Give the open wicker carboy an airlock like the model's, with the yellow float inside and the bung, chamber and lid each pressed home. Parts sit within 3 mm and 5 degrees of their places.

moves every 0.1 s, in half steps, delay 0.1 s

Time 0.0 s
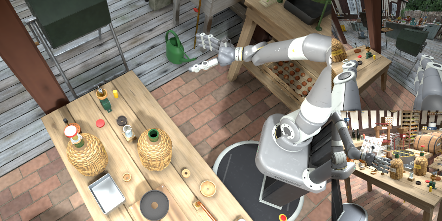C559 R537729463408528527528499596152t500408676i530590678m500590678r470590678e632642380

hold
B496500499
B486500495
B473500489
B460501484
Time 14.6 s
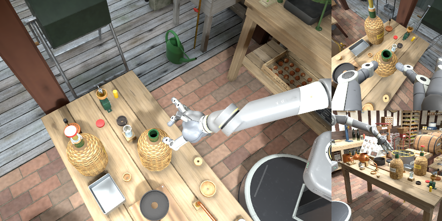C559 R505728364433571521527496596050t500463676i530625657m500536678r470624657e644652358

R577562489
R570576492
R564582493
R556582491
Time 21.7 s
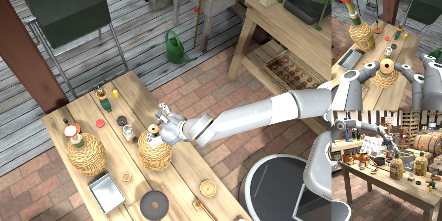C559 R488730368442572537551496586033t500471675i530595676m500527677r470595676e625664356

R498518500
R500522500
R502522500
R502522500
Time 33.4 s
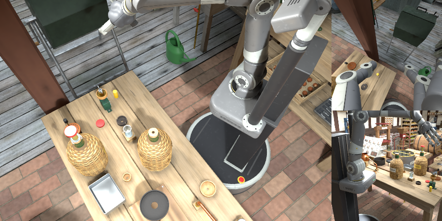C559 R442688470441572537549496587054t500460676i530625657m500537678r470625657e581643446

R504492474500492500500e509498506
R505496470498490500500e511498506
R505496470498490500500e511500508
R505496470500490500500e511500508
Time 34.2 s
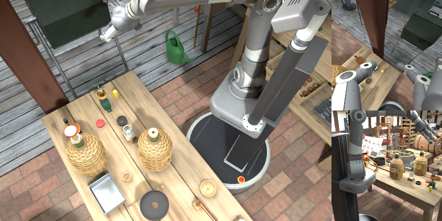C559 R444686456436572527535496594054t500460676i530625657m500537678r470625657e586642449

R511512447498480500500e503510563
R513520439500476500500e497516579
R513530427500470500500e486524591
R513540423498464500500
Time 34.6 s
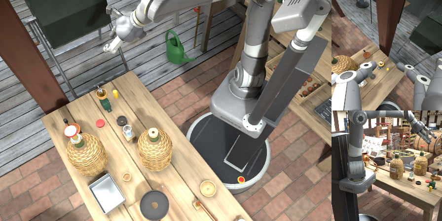C559 R446689443432572516519496598054t500460676i530625657m500537678r470625657e587644462

R513546425498464500500
R512550429500464500500
R512554433500464500500
R511558439498464500500
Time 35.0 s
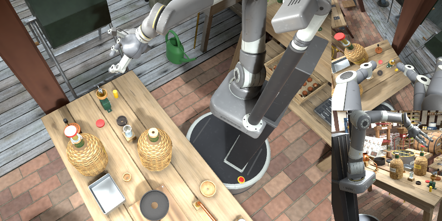C559 R449700426430572497491495599054t500460676i530625657m500537678r470625657e583649476

R510560441498464500500
R510564443500464500500
R509570447500464500500e458534542
R508574453498464500500e452538542
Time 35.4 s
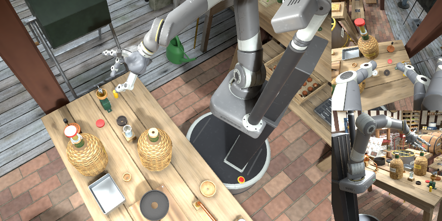C559 R451714413434572478464495593054t500460676i530625657m500537678r470625657e576655486

R507578457498466500500e445548547
R505586458498466498500e439558548
R504592462500464498500e433566545
R503596470500466500500
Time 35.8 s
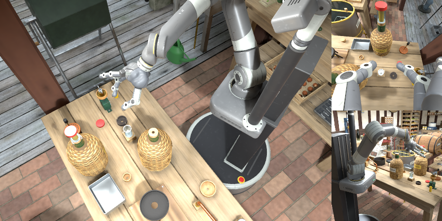C559 R453732402443572461441496580054t500460676i530625657m500537678r470625657e564665496

R504600476498468500500
R503598484498472500500
R501592492500478500500
R501572496500486500500
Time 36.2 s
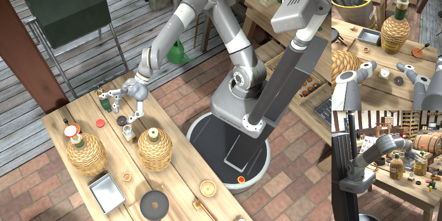C559 R453754397453572449424496564054t500460676i530625657m500537678r470625657e550682505

R500546500500494500500
R502524502
R502508500
hold
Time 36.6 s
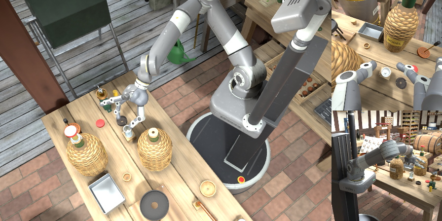C559 R454763397456572447421496561054t500460676i530625657m500537678r470625657e545690508

hold
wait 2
R500498502
hold
hold
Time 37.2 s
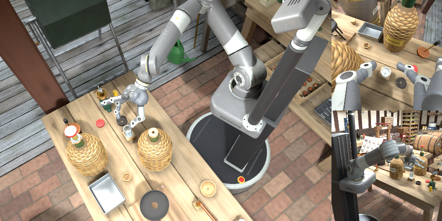C559 R453763397456572447421496561054t500460676i530625657m500537678r470625657e546690508

R500502502
R499512506
R498528510
R499548508
R500566502
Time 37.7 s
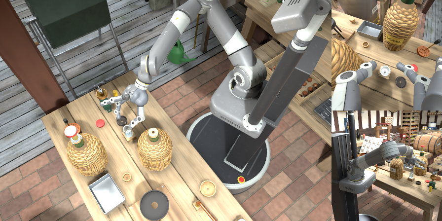C559 R453766398456572447421496561054t500460676i530625657m500537678r470625657e545691508

R500574500
R502574502
R502566502
R502554500
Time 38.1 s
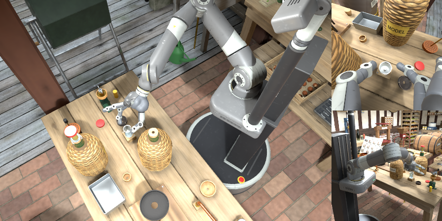C559 R453782399456572447421496561054t500460676i530625657m500537678r470625657e541695507

R500540498
R500526500
R500514502
hold
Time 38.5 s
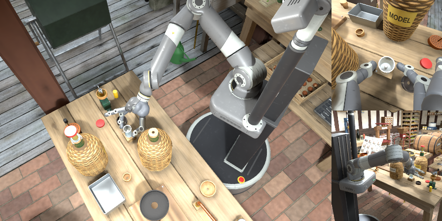C559 R453791399456572447421496561054t500460676i530625657m500537678r470625657e537698506

hold
hold
Rt500509500m500491500
Rt500503499m500496499r500499501
Rt500507499i500496503m500491498r500496504
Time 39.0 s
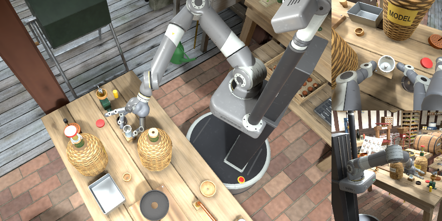C559 R453792399456572447421496561053t500460676i530625657m500537678r470625657e537698506

Rt500506500i500501500m500494500r500500501
Rt500505500i500501499m500496500
Rt500505500m500497501
Rt500503499i500499501m500495499
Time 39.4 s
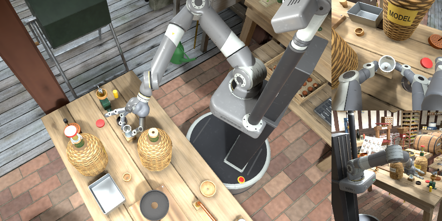C559 R453792399456572447421496561037t500468676i530624657m500529678r470624658e537698506

Rt500507498i500495505m500488496r500497503
Rt500510497i500493506m500482494r500492506
Ri500492506r500490508
Rt500512497i500492506m500482495r500492506
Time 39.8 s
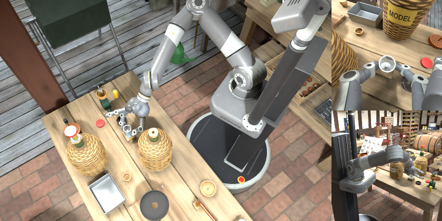C559 R453792399456572447421496561035t500469676i530621660m500527678r470620661e537698506

Ri500492506r500492506
Ri500492505r500492505
Ri500492505r500492505
Ri500492505m500482494r500493504
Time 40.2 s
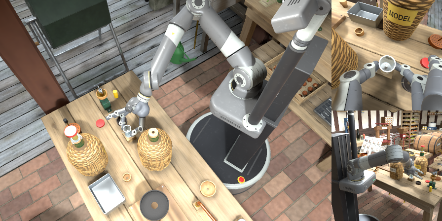C559 R453792399456572447421496561034t500470676i530611668m500527678r470610669e537698506

Ri500492505r500492504
Ri500492505
R502492500i500494503r500494503
R502482500r500494503
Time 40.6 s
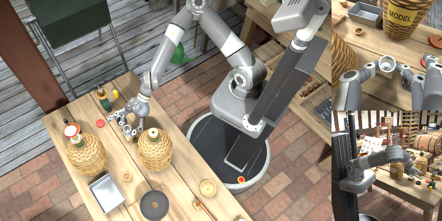C559 R453792399456572447421496561034t500470676i530601674m500527678r470601674e537698506

R500470500
R500458498i500497501
R500450500
R500446500
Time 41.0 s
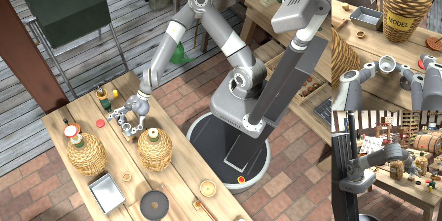C559 R453785399456572447421496561034t500470676i530597675m500527678r470595676e540694506

R500436498500502500500
R503418494500504500500
R512406490500508500500
R521404483500512500500
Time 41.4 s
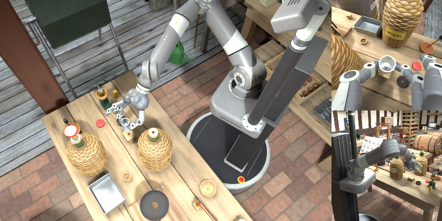C559 R454771398454572448422496562034t500470676i530595676m500527678r470595676e545688506

R530404477500516500500
R537406474500518500500
R545410473500518500500
R551414474500518500500
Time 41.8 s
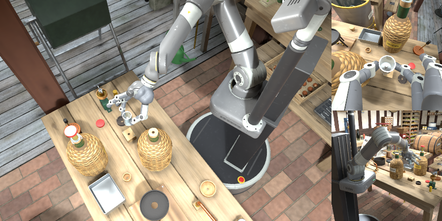C559 R460749394449572454430496571034t500470676i530595676m500527678r470595676e557670498

R557418475500520500500
R563420478498520500500
R569424479500518500500
R572430484500518500500
